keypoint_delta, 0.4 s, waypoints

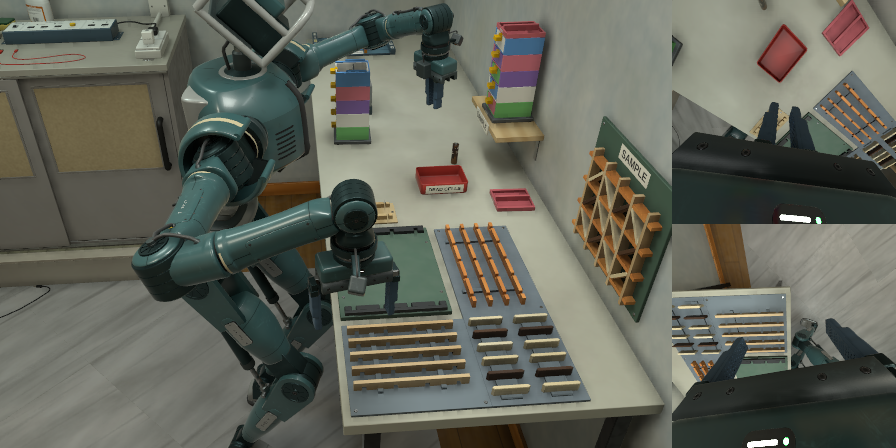R 20 714 739, 1 100 0, -96 1 -26, 110. L 236 682 1454, 6 100 3, 52 0 -85, 17. Base. Camera 960, -1 59 81, 100 1 0

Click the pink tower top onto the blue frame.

R500500500 L624544464522495497544496506 B500500500
